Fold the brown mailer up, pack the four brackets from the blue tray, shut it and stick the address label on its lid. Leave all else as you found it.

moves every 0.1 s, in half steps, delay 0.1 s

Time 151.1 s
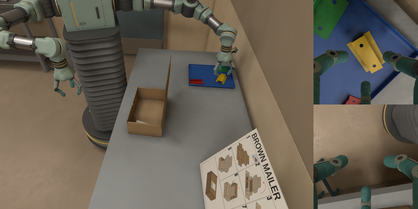C545 R392662435500600500576500565064t500460647i534520646m466520647e324588440 L601685503508600497588492454061t500539647i534481647m467481646e545604548

L497534500
L496526502
L497520500
hold
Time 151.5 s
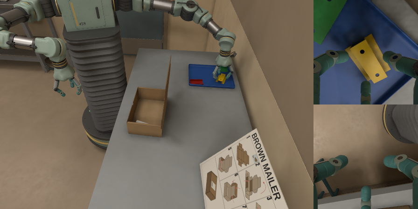C545 R392662435500600500576500565064t500460647i534520646m466520647e324588440 L601691503508600497588492453061t500539647i534481647m467481646e544607545

hold
hold
hold
Lt500496500i496502500m503502501
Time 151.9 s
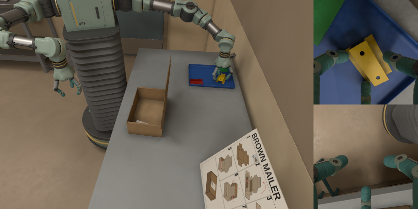C545 R392662435500600500576500565064t500460647i534520646m466520647e324588440 L601692503508600497588492453061t500539647i534481647m467481646e544607545

Lt500495500i495502500m504502501
Lt500495500i495502500m504502500
Lt500495500i495503500m505502500
Lt500495500i495503500m505503500
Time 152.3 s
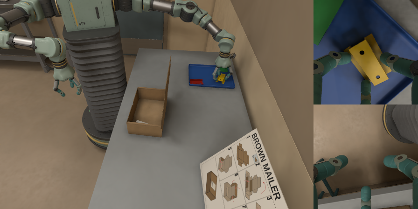C545 R392662435500600500576500565064t500460647i534520646m466520647e324588440 L601692503507600497588492453051t500533647i529483647m470483646e544607545

Lt500495500i495503500
Lt500495500i495503500m504502500
Lt500500499i495503500m504502500
Lt500501500i495503500m504502500
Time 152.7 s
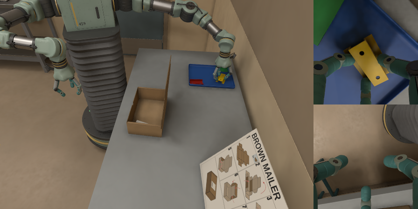C545 R392662435500600500576500565064t500460647i534520646m466520647e324588440 L601692503508600497588492453041t500529647i523487647m474485646e544607545

Li495503500m504502500
Li495503500m504502500
Li495503500m504502501
Li499501499m504502500
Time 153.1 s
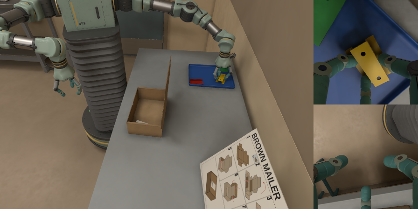C545 R392662435500600500576500565064t500460647i534520646m466520647e324588440 L601692503508600497588492454036t500531647i519489647m479488647e544607545

Lm504503500
Lm505503500
Lm504503500
L498498503m504503500
Lm505504499
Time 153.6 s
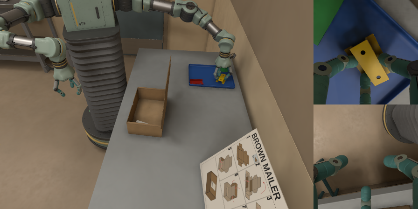C545 R392662435500600500576500565064t500460647i534520646m466520647e324588440 L601692502508600497588492453032t500531647i519489646m484490647e544607545

hold
Lm505504499
Lm504504500
Li501500500m504504500
Lm505504499
Lm505504499
Lm505505499
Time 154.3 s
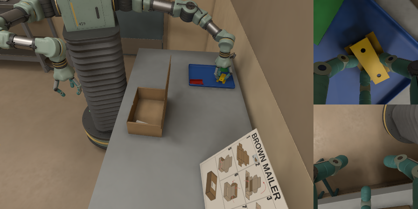C545 R392662435500600500576500565064t500460647i534520646m466520647e324588440 L601692502507600497588492453030t500533647i520489646m489492647e544607545

Li500499500m505505499
Lm505505499
Lm506505499
hold
Lt500491497i494504497m507506495
Lt500485495i487508494m513510490
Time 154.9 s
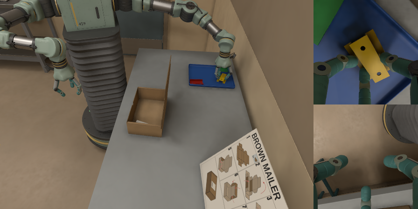C545 R392662435500600500576500565064t500460647i534520646m466520647e324588440 L601692503508600497588492453028t500534648i519488646m493493648e544607545

Lt500480493i482510491m518514486
Li487507493m515514487
Lm513515489
Lm512515489
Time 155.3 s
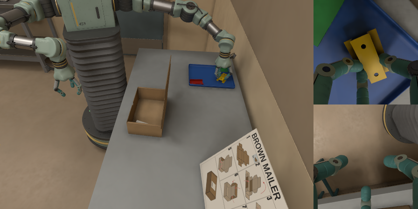C545 R393662435500600500576501565064t500460647i534520646m466520647e324588440 L601693503508600497588492453018t500531647i510493642m499492645e544607545

hold
hold
L496490502
L496480502
L496466502
